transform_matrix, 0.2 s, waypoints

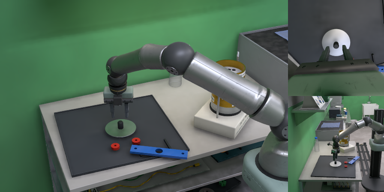R 408 -535 813, -4 -8 -100, -92 38 0, 42. Camera 820 860 1761, -30 -81 -51, -93 36 -2
matrix: -0.380 -0.924 -0.035 0.408 -0.921 0.382 -0.079 -0.535 0.086 0.002 -0.996 0.813; gripper: 0.042

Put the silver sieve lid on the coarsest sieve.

matrix: -0.380 -0.924 -0.035 0.409 -0.921 0.382 -0.079 -0.534 0.087 0.002 -0.996 0.798
